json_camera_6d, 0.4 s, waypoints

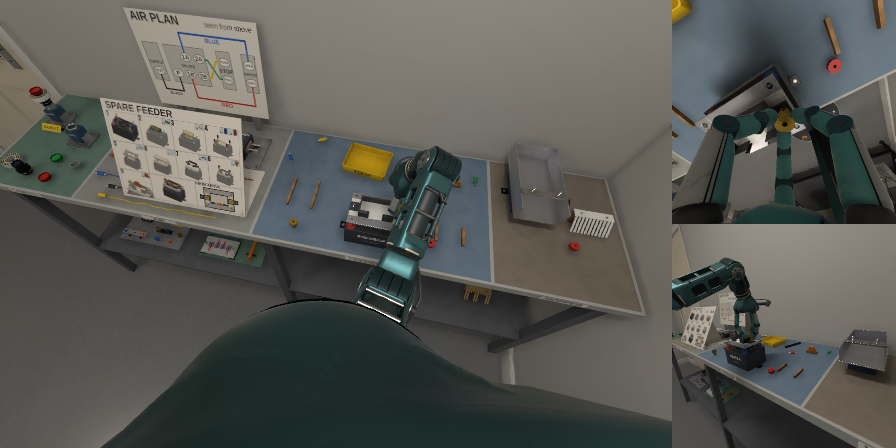R 174 -43 820, 0 52 85, 28 82 -50, 19, tips 0 -18 152, 17 10 152, -15 8 152. Base. Camera 1688, 0 -52 -86
{"arm": {"position": [0.174, -0.043, 0.820], "rotation": [0.961, -0.234, 0.149, 0.278, 0.819, -0.502], "gripper": 0.019, "thumb": [0.000, -0.018, 0.152], "index": [0.017, 0.010, 0.152], "middle": [-0.015, 0.008, 0.152]}, "base": [0.000, 0.000, 0.000]}

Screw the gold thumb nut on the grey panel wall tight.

{"arm": {"position": [0.173, -0.043, 0.818], "rotation": [0.987, 0.138, -0.085, -0.162, 0.847, -0.506], "gripper": 0.021, "thumb": [0.000, -0.019, 0.152], "index": [0.018, 0.010, 0.152], "middle": [-0.016, 0.008, 0.152]}, "base": [0.000, 0.000, -0.001]}
